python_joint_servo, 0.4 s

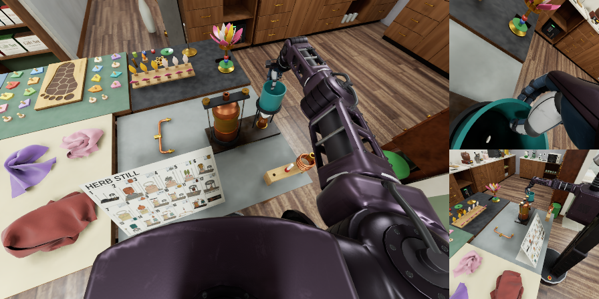R joints 76 23 -65 29 65 -61 4, 685 -261 250, -18 0 -98, 98 0 -18, 28, tips 12 19 105, 19 59 105, 5 60 105, -9 34 55, -18 33 50. Torso joints 773. Base. Camera 117 -7 716, 47 -3 -88, -7 -100 0
arm.servo_j([1.328, 0.403, -1.137, 0.499, 1.139, -1.065, 0.063])
arm.gripper.move(0.028)
arm.move_thumb(0.012, 0.019, 0.105)
arm.move_index(0.019, 0.059, 0.105)
arm.move_middle(0.005, 0.060, 0.105)
arm.move_ring(-0.009, 0.034, 0.055)
arm.move_little(-0.018, 0.033, 0.050)
torso.move(0.773)
base.move(0.000, 0.000, 0.000)

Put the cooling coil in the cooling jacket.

arm.servo_j([1.377, 0.621, -1.126, 0.961, 1.078, -1.285, 0.352])
arm.gripper.move(0.043)
arm.move_thumb(0.012, 0.011, 0.105)
arm.move_index(0.019, 0.067, 0.105)
arm.move_middle(0.005, 0.068, 0.105)
arm.move_little(-0.018, 0.033, 0.049)
